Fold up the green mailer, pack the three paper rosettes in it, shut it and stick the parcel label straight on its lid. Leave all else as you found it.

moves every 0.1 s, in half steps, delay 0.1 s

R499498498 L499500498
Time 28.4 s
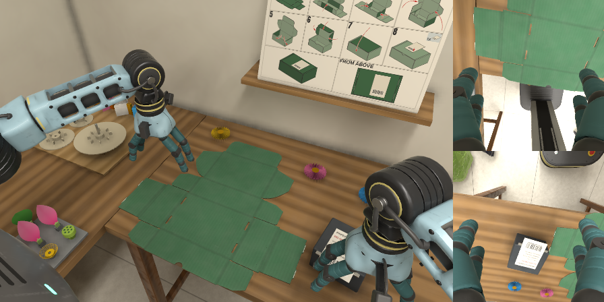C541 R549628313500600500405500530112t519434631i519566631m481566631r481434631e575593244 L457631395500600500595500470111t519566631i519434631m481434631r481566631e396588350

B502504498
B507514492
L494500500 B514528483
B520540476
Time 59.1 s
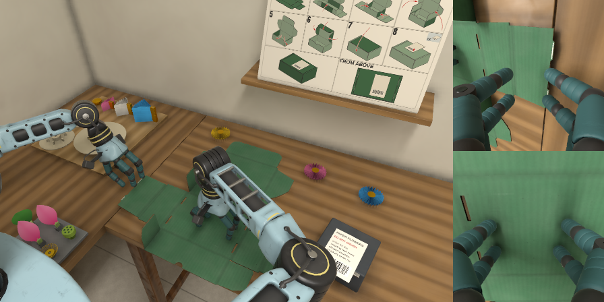C541 R488684385500600500411500546073t519455631i519545631m481539631r481456631e527630319 L424673417540590480420544540034t519525631i519475631m481475631r481526631e340623385

L502542499
Ri500499500r500500501
Rt500500501m500505501 L504510499
Ri500499501
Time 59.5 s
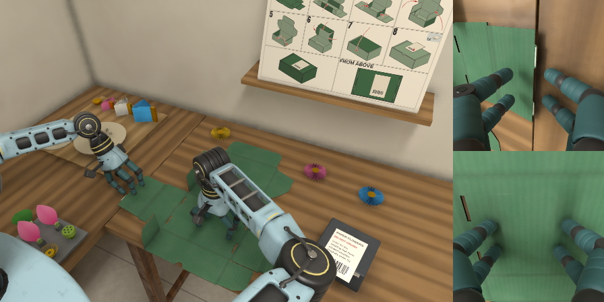C541 R488684385500600500411500546073t519456631i519545630m481539630r481456631e527630319 L423681417539590480420544540034t519525631i519475631m481475631r481525631e340626384

Rr500499500
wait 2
L507500496
L513500494r500501500
L525502489
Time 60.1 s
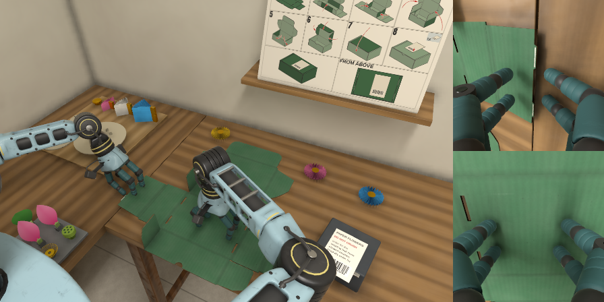C541 R488684385500600500411500546073t519455631i519545631m481539631r481456631e527630319 L424681417539590480420544540034t519525631i519475631m481475631r481525631e340626384

L532504485
L526500488
L516494491
L509482495
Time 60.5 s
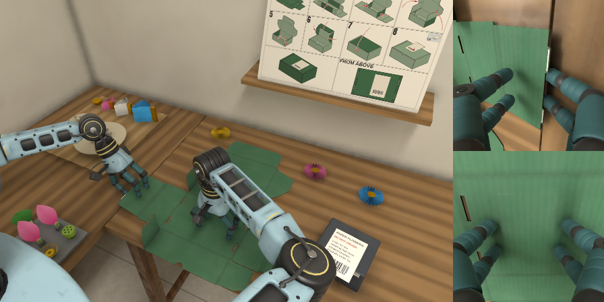C541 R488684385500600500411500546073t519456631i519545631m481539631r481456631e527630319 L428681415539590480420544541034t519525631i519475631m481475631r481525631e342627385

L507468496
L512458495
L515454493
L521456490
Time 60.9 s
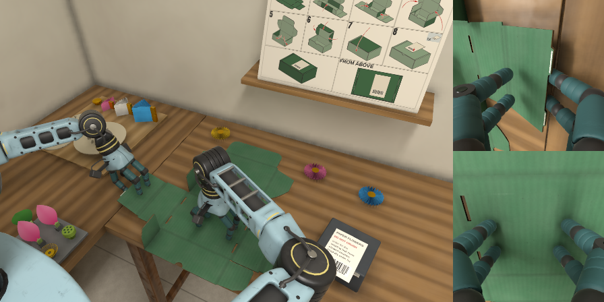C541 R488684385500600500411500546073t519456631i519545631m481539631r481456631e527630319 L429677415539590481420544541034t519525631i519475631m481475631r481526631e342625385

L525458489
L526464488
L521470490r500499500
L498476501
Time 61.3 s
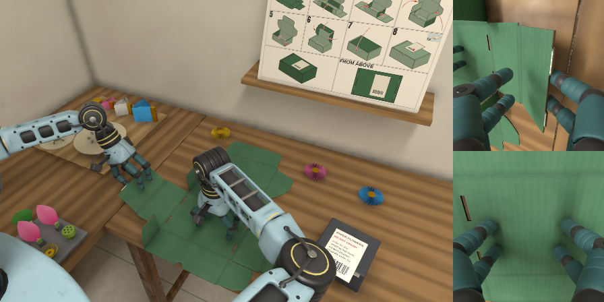C541 R488684385500600500411500546073t519456631i519545631m481539631r481456631e527630319 L432670413539590480420544541035t519526631i519475631m481475631r481526631e344624387

L475486514r500499500
L451514526
L439546531
L453568525
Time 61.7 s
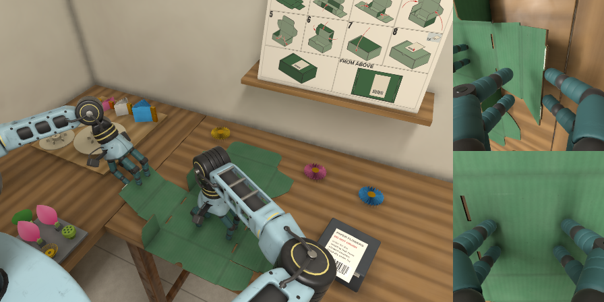C541 R488684385500600500411500546073t519456631i519545631m481539631r481456631e527630319 L429667414539590480420544540035t519526631i519475631m481475631r481526631e343623386

L472572513e487510490
L491560505
L502542499
L506522498
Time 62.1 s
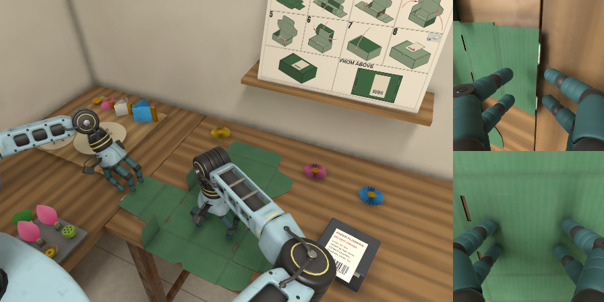C541 R488684385500600500411500546073t519456631i519545631m481539631r481456631e527630319 L423679418540590480420544540034t519526631i519475631m481475631r481526631e340625384

hold
hold
hold
L506500498
L513500494
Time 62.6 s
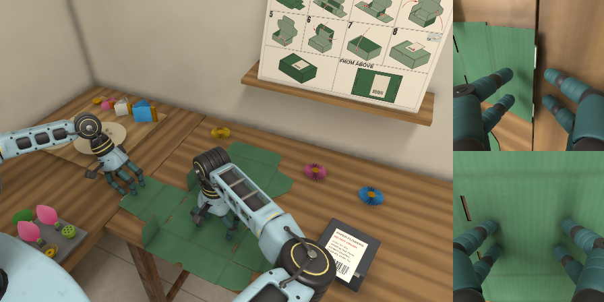C541 R488684385500600500411500546073t519456631i519545631m481539631r481456631e527630319 L424681417539590480420544540034t519525631i519475631m481475631r481525631e340625384

L525502489
L531504484
L526500488
L516494491
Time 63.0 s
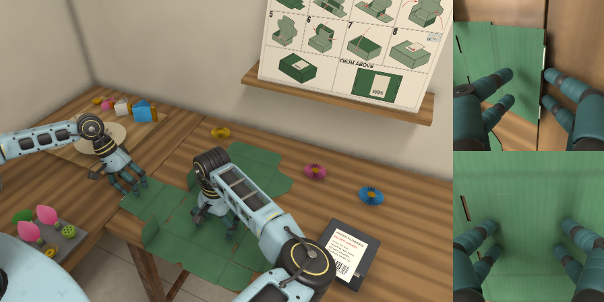C541 R488684385500600500411500546073t519456631i519545631m481539631r481456631e527630319 L426681416539590481420544540034t519525631i519475631m481475631r481525631e342626385

L509482495
L507468496
L512458495
L516454494
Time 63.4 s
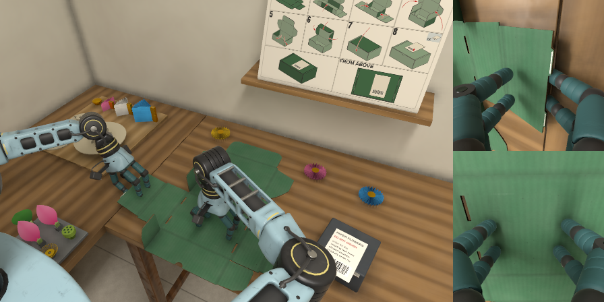C541 R488684385500600500411500546073t519456631i519545631m481539631r481456631e527630319 L428679415539590480420544540034t519525631i519475631m481475631r481525631e342625385

L521454490
L525458489
L526464488
L521472490
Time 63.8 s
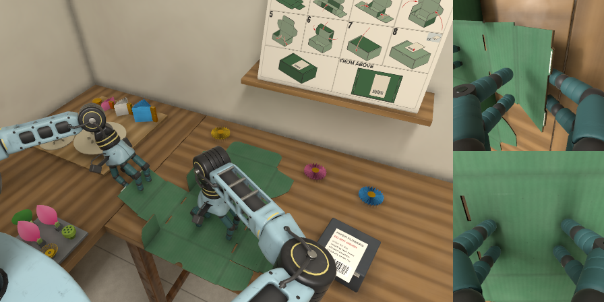C541 R488684385500600500411500546073t519456631i519545631m481539631r481456631e527630319 L431671413539590481420544540034t519525631i519475631m481475631r481526631e344623386

L498476501
L475484514
L451514526
L439546531
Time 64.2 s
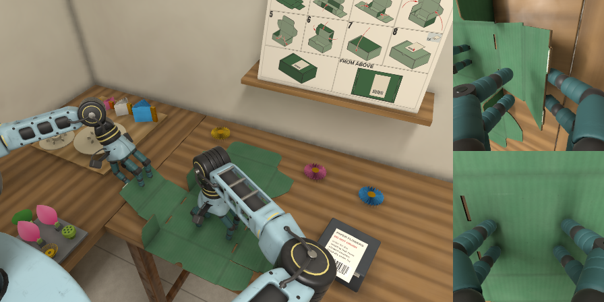C541 R488684385500600500411500546073t519456631i519545631m481539631r481456631e527630319 L432667413539590480420544540034t519526631i519475631m481475631r481526631e344622387

L453568525
L472572513
L491560505
L502542499
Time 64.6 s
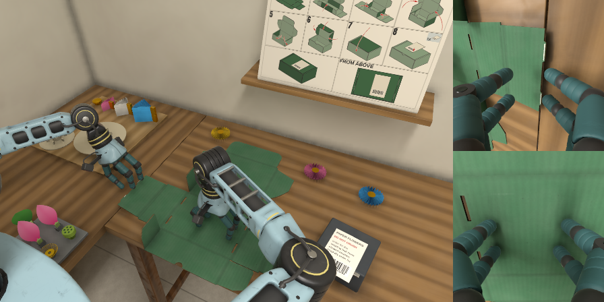C541 R488684385500600500411500546073t518456631i519545631m481539631r481456631e527630319 L423676417540590480420544540034t519526631i519475631m481475631r481526631e340624384

L506522498
hold
hold
hold
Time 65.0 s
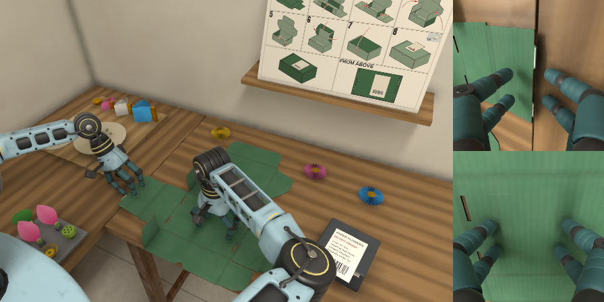C541 R488684385500600500411500546073t518456631i519545631m481539631r481456631e527630319 L423681417539590480420544540034t519525631i519475631m481475631r481526631e340626384

L509504495
L515506493
L518504493499500498500
L518502493497500497500
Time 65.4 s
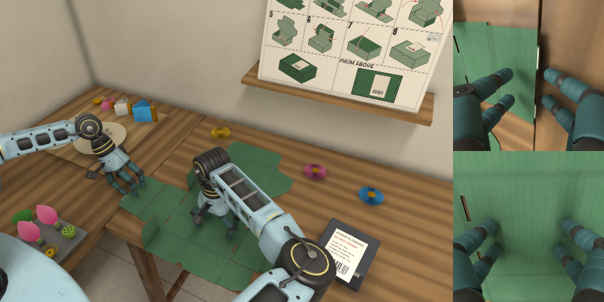C541 R488684385500600500411500546073t518456631i519545631m481539631r481456631e527630319 L425681417539590481420544541034t519525631i519475631m481475631r481525631e340626384

L515498493496500495500t500501501
L513492494496500495500r500501501
L512486495498500494500
L512480495498500494500
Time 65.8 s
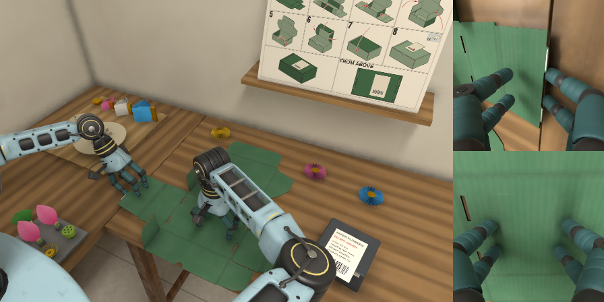C541 R488684385500600500411500546073t518456631i519545631m481539631r481456631e527630319 L427681416541589479421546540035t519526631i519475631m481475631r481526631e341626385

L513478494496500493500
L516480491495500491500
L522486489495502491500r500499499
L526492488494500490500
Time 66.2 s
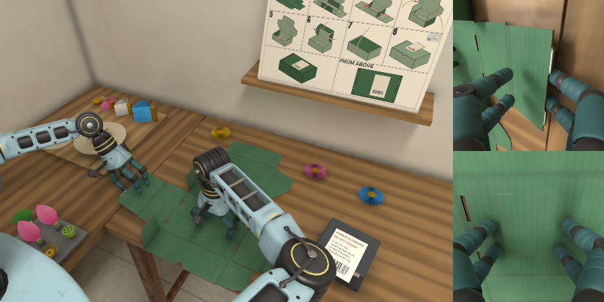C541 R488684385500600500411500546073t518456631i519545631m481539631r481456631e527630319 L429677415545586477423551539035t519526632i519475631m481475631r481526632e341626385

L531490484494500487500
L535486483493500485500
L537470482493500485500
L538456480491500484500
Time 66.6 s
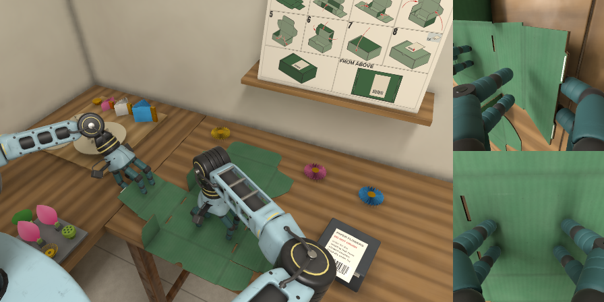C541 R488684385500600500411500546073t518456631i519545631m481539631r481456631e527630319 L434675412551582474427558537035t519526632i519475631m481475631r481526631e342627385

L541444481491500484500
L547442478491500484500t500499499r500499500
L550444476493500485500
L553450473495500488500
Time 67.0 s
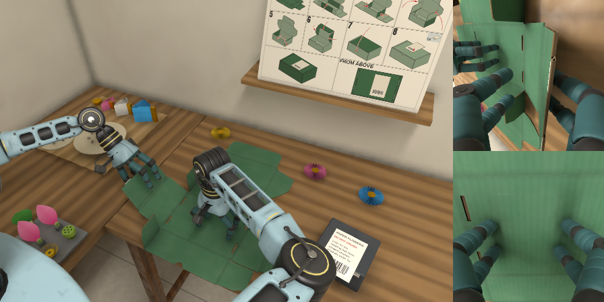C541 R488684385500600500411500546073t518456631i519545631m481539631r481456631e527630319 L441666409559575470433566534035t519526631i519475631m481475631r481526631e343627385

L552458474
L543462479500500500500
L510460497506500513500r500498500
L476456512511500525500
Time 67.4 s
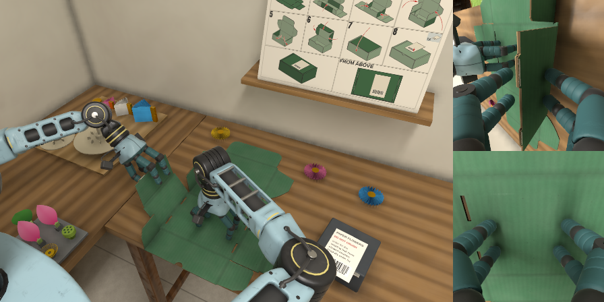C541 R488684385500600500411500546073t518456631i519545631m481539631r481456631e527630319 L448659405561573469435568533035t519526631i519475631m481475631r481526631e347626387

L459452522516500531500t499499500
R502518496 L459454522517500533500
R502492496 L475466514513500528500e518460511
R502468496 L494478505511500522500t501500500
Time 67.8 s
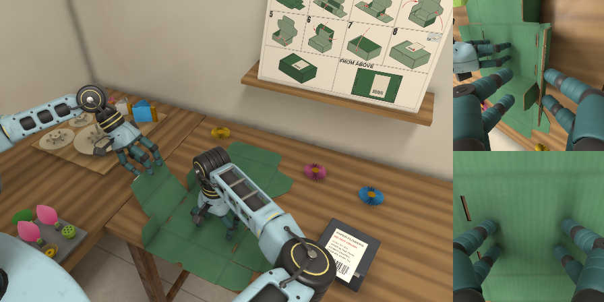C541 R488684385500600500411500546073t518456631i519545631m481539631r481456631e527630319 L442651408548585476425553538034t518525631i519475631m481475631r481525631e348620389

R500462497t500499500 L503488497507500515500t501500500
Ri500501500m500503500r500499500 Lr500500501
Lr500501500
Rt500499500
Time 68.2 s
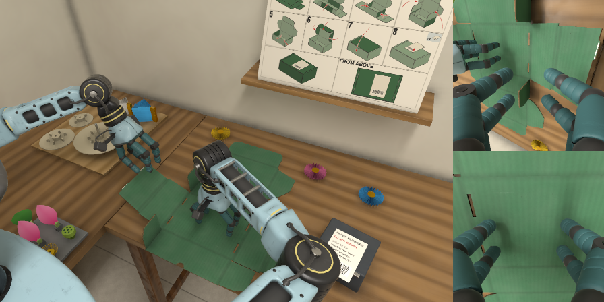C541 R488679384500600500411500546073t518455631i519545631m481544631r481456631e528628319 L442649408540589480420545540034t519525631i519475631m481475631r481525631e351616390

Rr500499500
hold
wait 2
L499500496
hold
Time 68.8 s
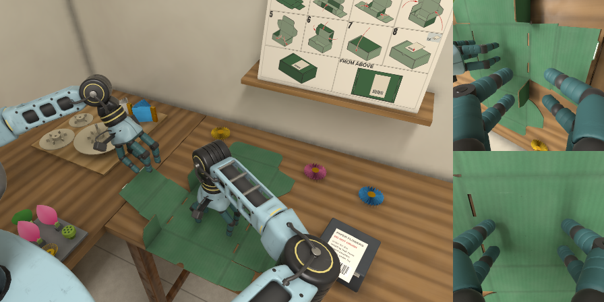C541 R488679384500600500411500546075t518455632i519545631m481545631r481455631e528628319 L442649408540589480420545540034t519525631i519475631m481475631r481526631e351616390

L499500496
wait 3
R503480497t500511500i500489500m500489500r500512500 L513504491501500504500t500512500i500488500m500488500r500512500
R511462498 L530508482505500509500t500520500i500480500m500480500r500520500
R536446499505500509500t500511500i500489500m500489500r500512500 L550514473509500516500
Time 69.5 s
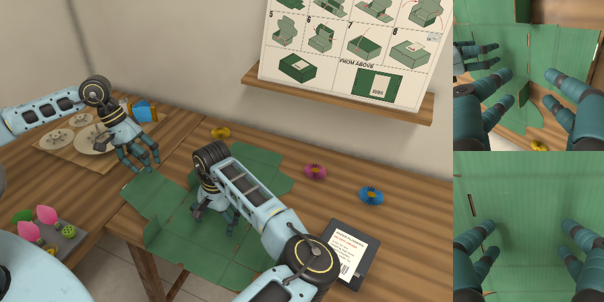C541 R488678384500600500411500546072t518456632i519544631m481544631r481456631e528627319 L442650408540589480420545540037t519527631i519473631m481473631r481527631e351616390

R564444498508500519500t500511500i500488500m500488500r500512500 L567518464512500524500t500511500
R592450500513500528500t500503499i500495499m500495499r500505499 L576522459515500527500
R608458503516500531500t500513497i500480496m500480496r500520496 L581522457516500528500
R616462503519500534500t500503499i500496499m500496499r500504499 L580524455515500527500
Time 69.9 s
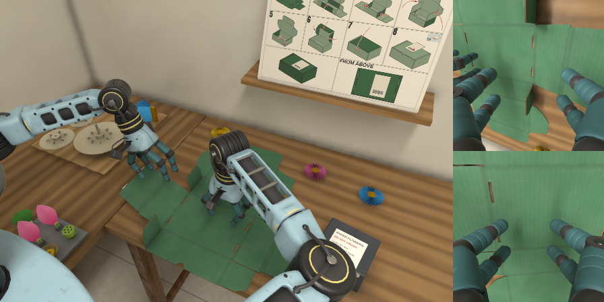C541 R497670385491600504411490545045t518470632i519531631m481530631r481470631e533625313 L451653403529595485416532543073t519545631i519456631m481456631r481545631e363615393

R617464505519500534500t500514497i500481495m500481495r500518495 L579524456515500527500
R619466506519500534500t500499501i500502501m500502501r500497501 L577524458515500527500
R616468506519500534500i500504502m500504502r500495502 L576524459515500527500
R606478507517504533500 L567534464512500524500
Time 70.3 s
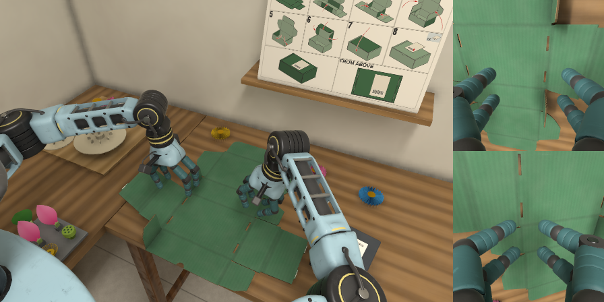C541 R516663386472595514416468543021t518480629i519517628m481517628r481483628e540624303 L465657396513599493412515545074t519545631i519455631m481455631r481545631e382612394

R589490508518510530500 L553546470510500518500
R560512512514520522500i500502500 L531564481506500510500
R536534517512530514500 L513578491504500505500
R517548517509536511500 L500588497
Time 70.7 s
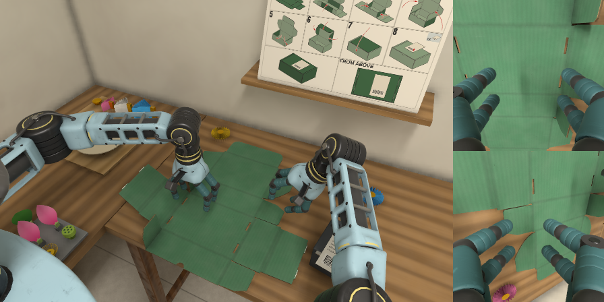C541 R532661388456586525425449543034t518475631i519525631m481525631r481475631e541625300 L475664391500600499411501545074t519545631i519455631m481455631r481545631e398612390

R511556519509538508500 L496590498
R510556518508540509500 L497578500
R510556518508538509500 L499562498
R507546515507532508500 L499546498
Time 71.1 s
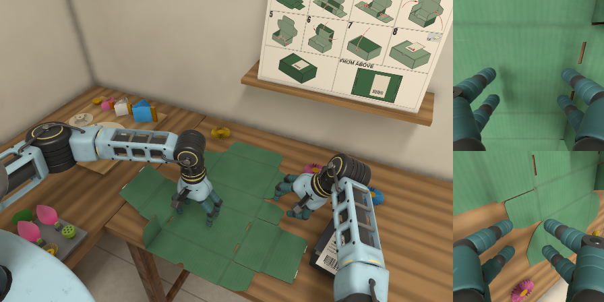C541 R535670391458582538439443555035t518475631i519525631m481525631r481475631e542630296 L475679391499600500411499545074t519545631i519455631m481455631r481545631e399619389

R503536510507526505500 L496536498
R501522507 L496524498
Li500499500m500499500
hold
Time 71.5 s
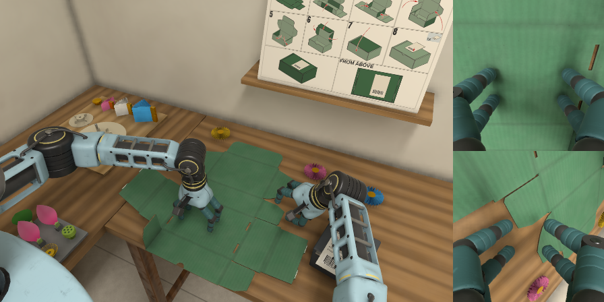C541 R536677393462579548450439562035t518475631i519525631m481525631r481474631e542633293 L475684391500600500411500545074t519545631i519455631m481455631r481545631e399621389

hold
Li500498501m500498501
R500498500 Lt499500501
R497504503
R494516505
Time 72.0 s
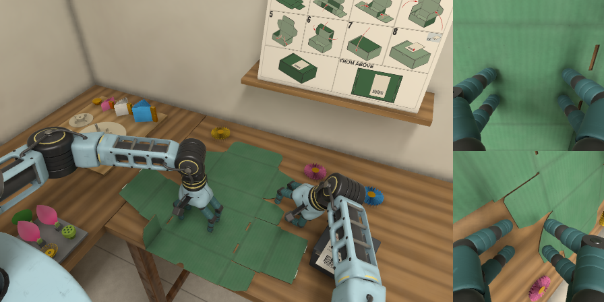C541 R536677394462579548451439562035t518475631i519525631m481525631r481474631e541634293 L475684391500600500411500545074t519546631i519455631m481455631r481546631e399621389

R485524510 Li500497501r500500501
R476520515 Lm500497501
R475510514 Lm500497500
R482500510
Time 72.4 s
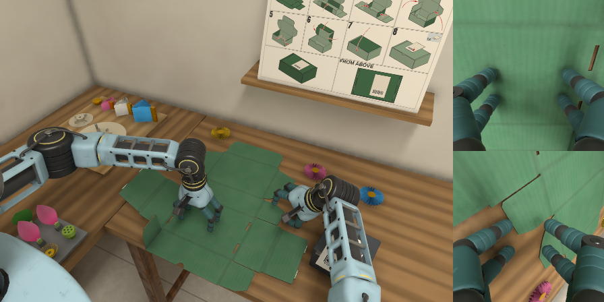C541 R534680396462579548451439562035t518475631i519525631m481525631r481474631e541635294 L475683391500600500411500545074t518546631i519455631m481455631r481546631e399621389

R490488506
R491478505 Li500496500
R490466506t501504500 Lm500498500
R487460506
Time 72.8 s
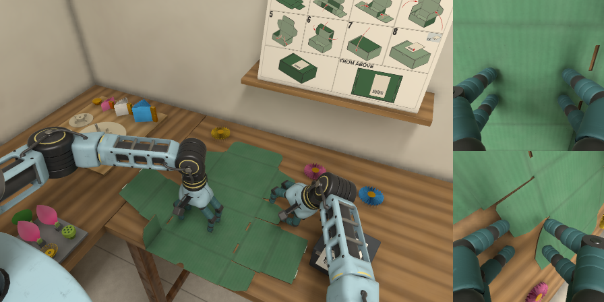C541 R533678396463579548451439562038t518471631i519525631m481525631r481474631e540635295 L475683391500600500411500545074t518546631i519456631m481454631r481546631e399621389

R479456510t501506500 Li500495500
R474456512t501507499 Lt500499500
R466456516t501507499 Lm500499500
R462462520t501507499 Li500494500r500499500
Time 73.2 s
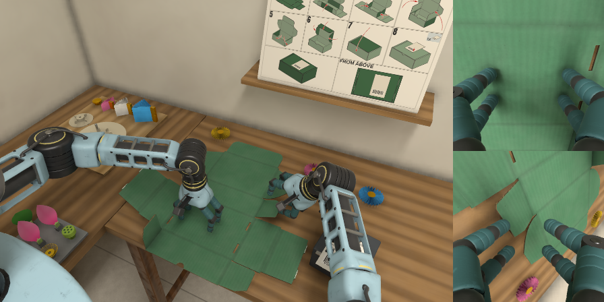C541 R531671397463579548450439562037t518472631i519525631m481525631r481474631e541632295 L475684391500600500411500545074t518546631i519456631m481453631r481546631e399621389

R484486509t501506499
R526522488
R554556474t500501500 Lm500501500
R550580476501502502500t500499501
